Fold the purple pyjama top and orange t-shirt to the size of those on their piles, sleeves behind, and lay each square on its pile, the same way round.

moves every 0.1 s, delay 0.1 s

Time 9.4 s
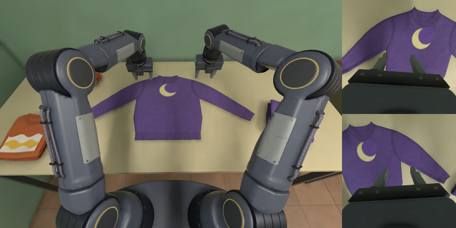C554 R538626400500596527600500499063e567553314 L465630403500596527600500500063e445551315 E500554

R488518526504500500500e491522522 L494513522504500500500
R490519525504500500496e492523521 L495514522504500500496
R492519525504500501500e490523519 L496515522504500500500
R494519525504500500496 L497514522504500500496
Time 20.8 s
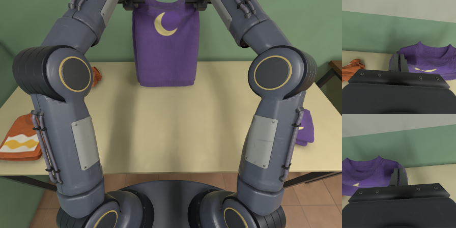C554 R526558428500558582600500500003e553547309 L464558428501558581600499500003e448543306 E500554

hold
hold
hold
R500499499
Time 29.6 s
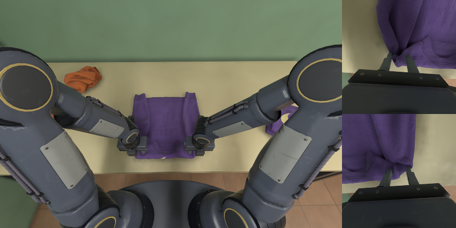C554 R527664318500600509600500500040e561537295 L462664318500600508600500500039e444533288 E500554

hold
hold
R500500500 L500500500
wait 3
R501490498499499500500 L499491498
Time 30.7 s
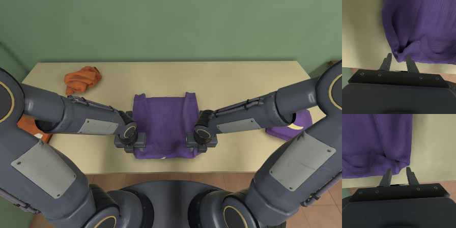C554 R529652318500600505600500500040e570534284 L461652318500600506600500500039e434531276 E500554

R508458499496500500500 L491458498496500500500
R508466499496500500500 L491466499496500500500
R506476499 L493476499
R504488500 L497488499
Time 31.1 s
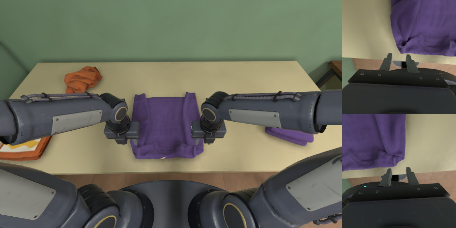C554 R532638318500600500600500501040e575532272 L457638317500600501600500500039e425531265 E500554

R501495499 L499495499
hold
hold
R496500508501500500503
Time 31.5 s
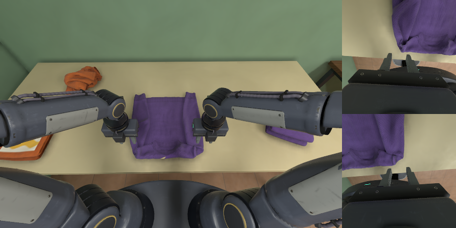C554 R532637318500600500600500501040e575532271 L457637317500600501600500500039e425531264 E500554

R490501518502500500511
R484502529503500500500
R480503538504500500518
R478504541505501500500
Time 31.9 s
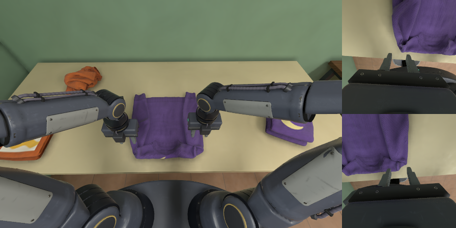C554 R525638331500600504600500500058e571534282 L457637317500600501600500500039e425531264 E500554

R478505540505501500508 L500500499
R478506540506500500500
R480507540506500500508
R480508541506500500500
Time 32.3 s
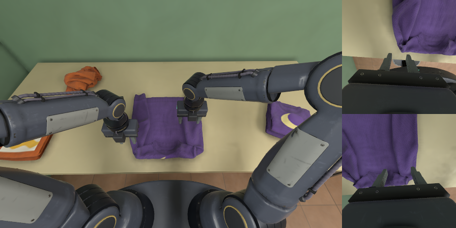C554 R516641349500599512600500500074e564538295 L457637317500600501600500500039e425531264 E500554

R480508541505500500508
R480508541505500500500
R480508542506500500508
R479509543506500500500e481521527
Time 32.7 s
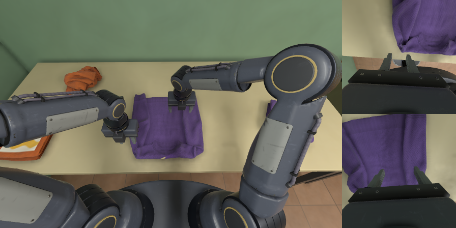C554 R508645367501598519600499500090e555544307 L457637317500600501600500500039e425531264 E500554

R477511545505500500508
R478513545505500500500
R480514544506500500508
R483516540506500501500
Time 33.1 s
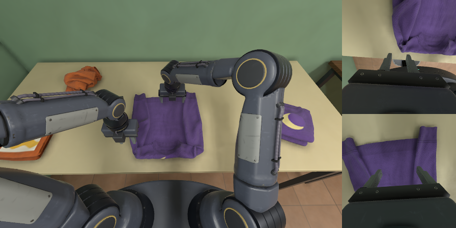C554 R499650386501597525600499499106e545555318 L457637317500600501600500500039e425531263 E500554

R487519536505500501504
R492524531504500500500
R496528524503500500500
R499527515
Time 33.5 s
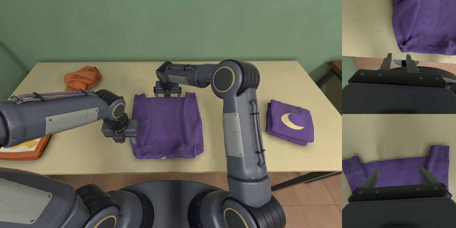C554 R495660397501596530600499499110e539567326 L457637317500600501600500500039e425531263 E500554

R501524509
R501514504
R501505500501500500500
hold
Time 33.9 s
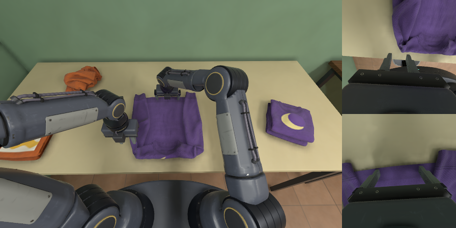C554 R495667400501595530600499499110e537571329 L457637317500600501600500500039e425531263 E500554

hold
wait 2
R501500500
R501501500
hold
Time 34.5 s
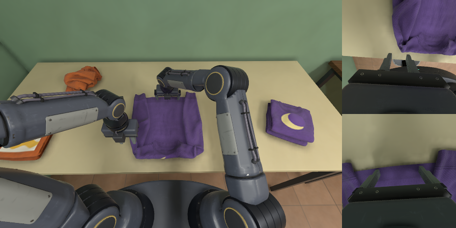C554 R495667400501595531600499499110e537571329 L457637317500600501600500500039e425531263 E500554

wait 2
R500502499
R500502501
R501501506
R501501512
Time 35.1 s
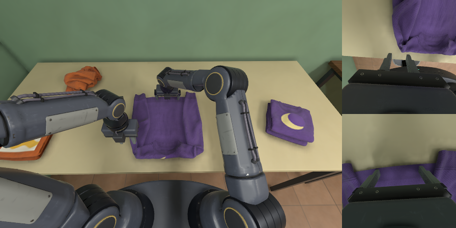C554 R495667402501595531600500499110e537572329 L457637317500600501600500500039e425531263 E500554

R501500515
R501499515
R501498515
R500497515
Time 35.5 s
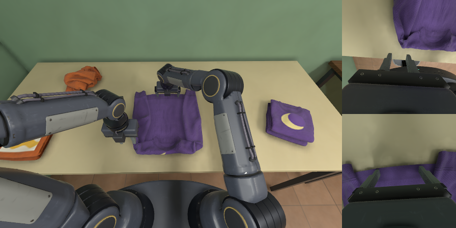C554 R495666408501595530600499499110e536577331 L457637317500600501600500500039e425531263 E500554

R500498515
R500499515
R500500516
R500500516
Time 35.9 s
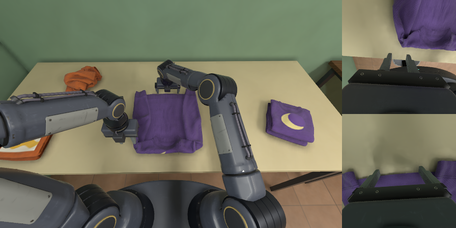C554 R495666414501595530600499499110e534584334 L457637317500600501600500500039e425531263 E500554

R501501516
R501501515
R501501509
hold
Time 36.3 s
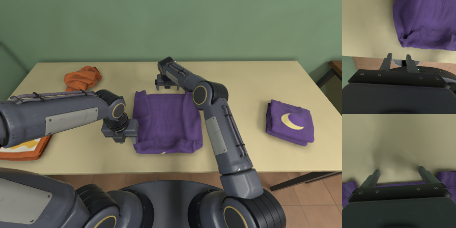C554 R495667420501595530600499499110e531592335 L457637317500600501600500500039e425531263 E500554

hold
hold
R500494498500500500488
R500488496500499501463
R499484492
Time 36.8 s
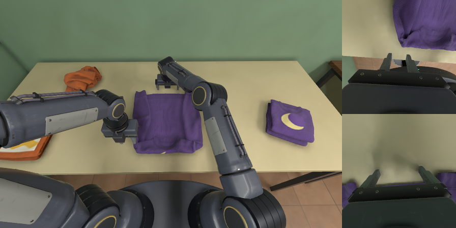C554 R495666420501595531600499499110e532590335 L457637317500600501600500500039e425531263 E500554

R500485488501500500460
R500490480501500500460
R500497474500500500460
R501502475500500500460
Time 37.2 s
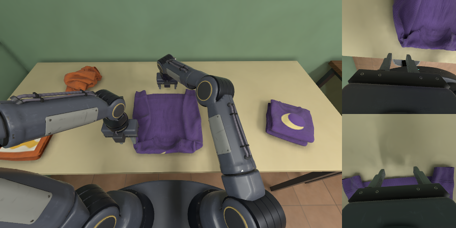C554 R495661413500595531600500500058e535579332 L457637317500600501600500500039e425531263 E500554

R501506480500500500473
R501510488
R501513495
R501509498
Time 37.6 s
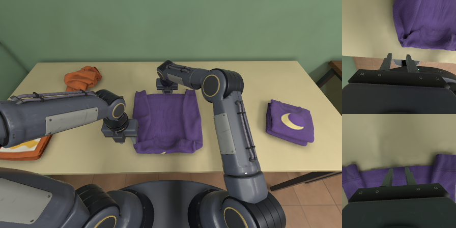C554 R495665407500595531600500500031e536576331 L457637317500600501600500500039e425531263 E500554

R501502499
R500499499
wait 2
R501501500
R501502500
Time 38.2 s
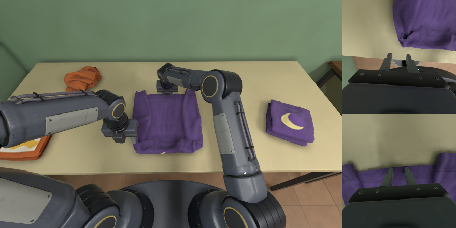C554 R495666407500595531600500500031e536576331 L457637317500600501600500500039e425531263 E500554

R501503500
R500503500
hold
R501503499500500500494
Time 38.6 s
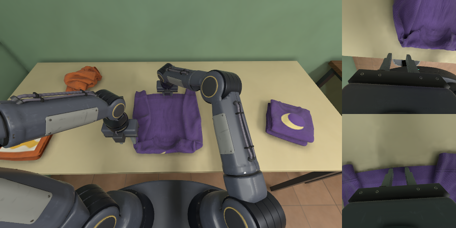C554 R495667408500595531600500500031e536577331 L457637317500600501600500500039e425531263 E500554

R501503499
R501503499500500500494
hold
R501503499499500500494
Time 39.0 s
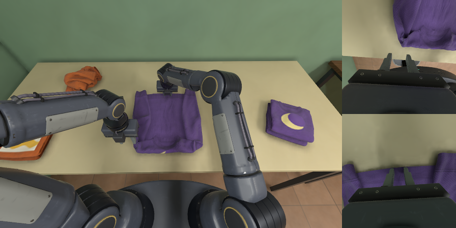C554 R495667408500595532600500500026e536577331 L457637317500600501600500500039e425531263 E500554

hold
hold
hold
hold
